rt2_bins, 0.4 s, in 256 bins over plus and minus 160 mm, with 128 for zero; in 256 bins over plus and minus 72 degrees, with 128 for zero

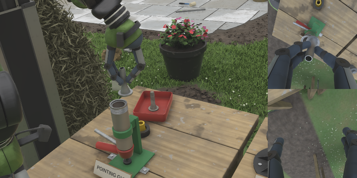R 611 -400 225, 8 -2 -100, 98 -20 8, 126, tips 0 -75 146, 12 74 147, -12 74 147. L 534 -32 286, -9 -5 -99, 87 49 -11, 4, tips 0 11 145, 12 -11 146, -12 -8 146. Camera 1039 -525 640, -61 63 -48, 75 65 -11

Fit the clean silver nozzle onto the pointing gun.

0 128 128 128 128 128 128 0 128 128 128 128 128 128 128 128 128 125 121 118 128 128 128 255 128 128 128 128 128 128 128 128 128
